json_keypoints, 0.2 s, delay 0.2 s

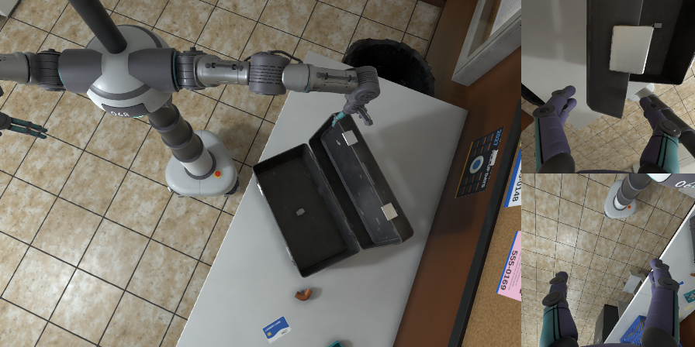R 224 -170 1446, 0 0 -100, 0 100 0, 83, tips 0 -50 96, 8 49 97, -8 49 97. L 127 597 1264, 9 1 -100, 41 -91 3, 68, tips 0 40 96, 8 -39 97, -8 -39 97. Camera 471 358 2135, -21 0 -98, 1 100 -1
{"right": {"points": [224.5, -170.3, 1565.8, 224.4, -221.9, 1445.8, 224.4, -118.7, 1445.7], "thumb": [0.0, -49.8, 96.1], "index": [7.6, 49.0, 96.9], "middle": [-7.6, 49.0, 96.9]}, "left": {"points": [115.6, 595.3, 1383.2, 144.5, 556.4, 1264.9, 108.8, 636.6, 1262.4], "thumb": [0.0, 40.2, 96.3], "index": [7.6, -39.0, 96.8], "middle": [-7.6, -39.0, 96.9]}}

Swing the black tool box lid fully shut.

{"right": {"points": [224.4, -170.5, 1565.8, 224.4, -222.1, 1445.8, 224.4, -118.9, 1445.8]}, "left": {"points": [120.1, 588.2, 1346.3, 149.2, 551.0, 1227.5, 113.2, 631.6, 1226.3], "thumb": [0.0, 40.3, 96.3], "index": [7.6, -39.3, 96.7], "middle": [-7.6, -39.3, 96.8]}}
